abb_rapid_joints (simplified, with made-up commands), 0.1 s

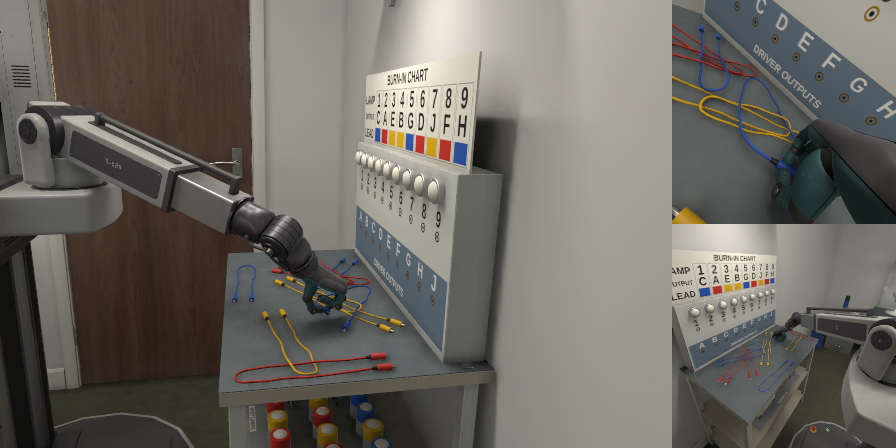R joints 38 72 123 37 -54 -63, 607 -300 14, -2 8 -100, 99 17 0, 0, tips 17 38 104, 19 57 102, 7 32 70, -8 29 65, -17 31 57. Torso joints 700. Base. Camera 357 -1294 469, 26 94 -23, 97 -26 2
MoveAbsJ [37.6,71.9,123.1,36.9,-54.0,-63.0], v10, fine, tool0;
g_MoveTo 0.0;
Set_thumb [16.8,38.0,103.7];
Set_index [19.3,56.9,102.3];
Set_middle [6.8,32.5,70.0];
Set_ring [-7.8,28.6,64.6];
Set_little [-16.9,30.8,56.8];
Set_torso [699.9];
Set_base [0.0,0.0,0.0];

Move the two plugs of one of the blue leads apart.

MoveAbsJ [37.7,72.6,142.5,38.8,-63.9,-75.4], v800, fine, tool0;
Set_thumb [20.0,56.4,91.2];
Set_index [22.9,41.8,91.8];
Set_ring [-8.1,28.8,63.9];
Set_little [-16.8,30.9,57.8];
Set_base [-0.1,0.0,0.0];
